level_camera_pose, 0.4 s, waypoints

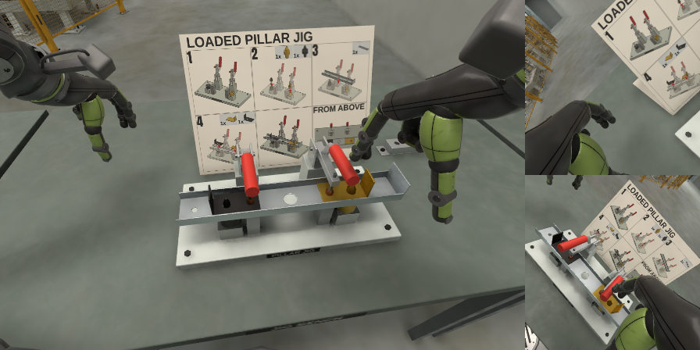R 153 213 195, 6 99 -14, -38 16 91, 96, tips 15 -13 123, 24 106 124, 6 105 126, -10 40 66, -21 39 60. L -261 285 358, 0 100 -1, -2 -1 -100, 77, tips 15 -1 124, 24 -93 125, 6 -93 126, -10 -40 66, -21 -39 60. Base. Head 11 47. Camera 447, 0 73 68, 100 0 0
R538553299506599486462516591096t500500500i500500500m500500500r500500500l500500500 L435571340500600499498499400077t500500500i500500500m500500500r500500500l500500500 B500500500 E500500

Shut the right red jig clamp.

R555543308505599487462514591096i500499500m500501499 L435571340499600499498499400077i500499500 E502500
